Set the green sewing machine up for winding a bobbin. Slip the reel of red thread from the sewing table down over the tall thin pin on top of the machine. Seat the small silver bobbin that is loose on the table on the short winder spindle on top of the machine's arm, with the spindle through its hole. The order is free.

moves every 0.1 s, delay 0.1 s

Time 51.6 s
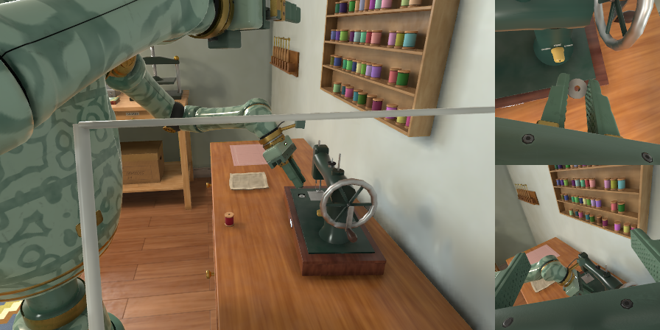C523 R505498388547507588588494453110e447515278 L536602448553582477461500408019e444565495

L519472543501488500500e510473517
L524475542501489500500e514473514
L528480540500490500500
L530488532500493500500
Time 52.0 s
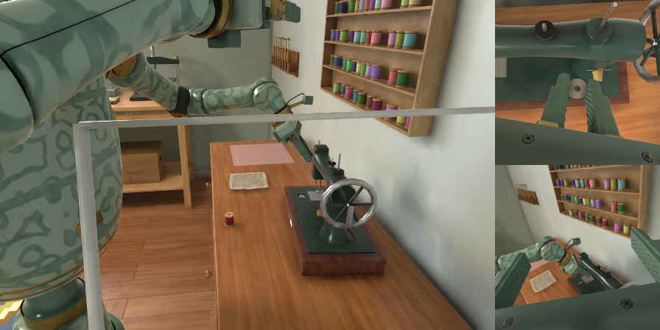C523 R505498388547507588588494453110e447515278 L546589469556582488478500402019e448555501

L530495524
L525500514
L517503507
L508503502
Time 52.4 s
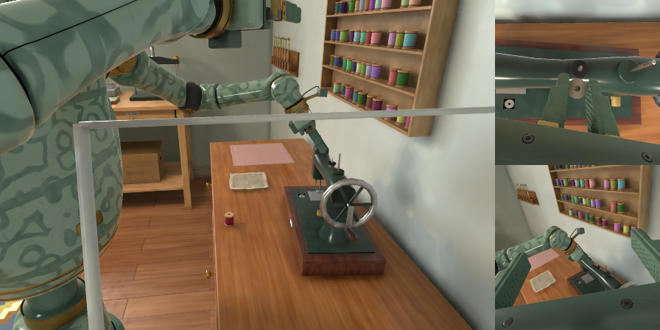C523 R505498388547507588588494453110e447515278 L558588477556582490483500401019e456551500

hold
hold
hold
hold
L505500497
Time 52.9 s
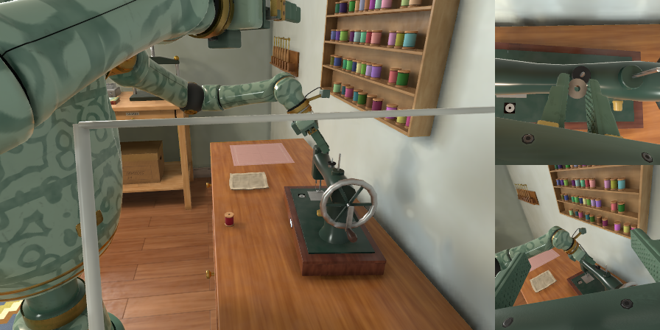C523 R505498388547507588588494453110e447515278 L559588478556582490483500401019e458552499

L510501495
L513502493
L511505494
L506507496
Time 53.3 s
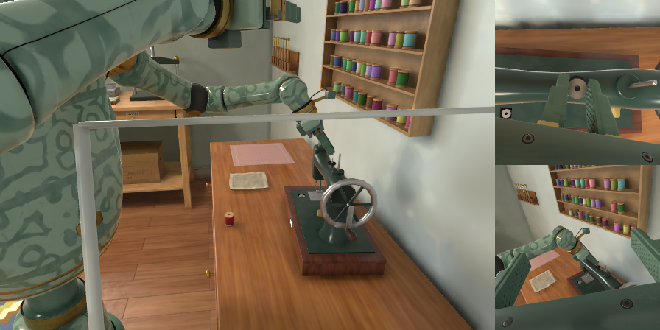C523 R505498388547507588588494453110e447515278 L563589476556582490483500402019e461552496

L502507498
L500507500e499500501
L499508500e499498502
L499508500e499500501
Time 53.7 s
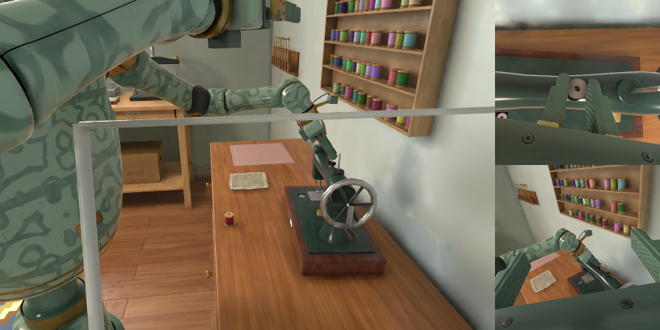C523 R505498388547507588588494453110e447515278 L564592475557582490483500402019e462553494

L500509500e499503498
L500511500e499504497
L500511500
L500511500500499500500
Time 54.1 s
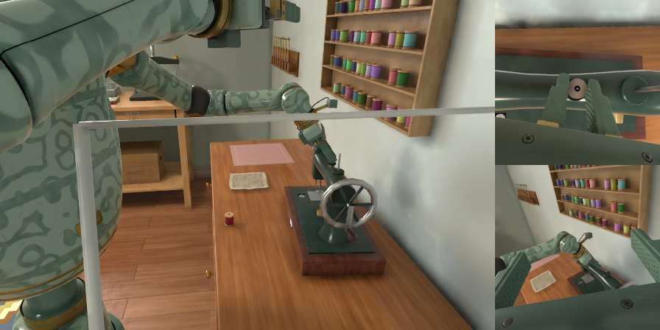C523 R504498388547507588588494453110e447515278 L564595475557582490482500402019e462554494

L500511500
L500512500
hold
hold
L500509500
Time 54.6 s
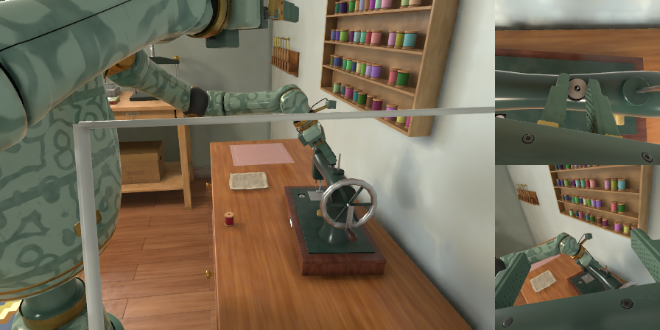C523 R504498388547507588588494453110e447515278 L564595475558581491483501401019e461554494

L500505500499500503527
L500503500
L500499502
L499496500
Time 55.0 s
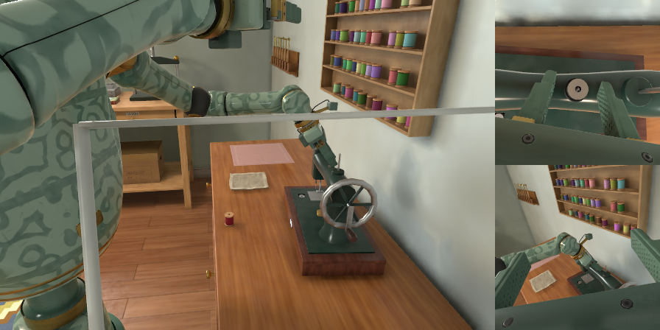C523 R505498388547507588588494453110e447515278 L564596475556582490483500401046e462554494

hold
hold
L500500500
hold
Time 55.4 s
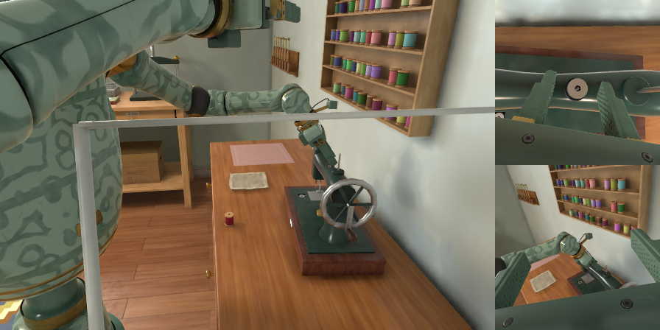C523 R505498388547507588588494453110e447515278 L564596475556582490483500401046e462554494

hold
hold
hold
L493495501500500500516
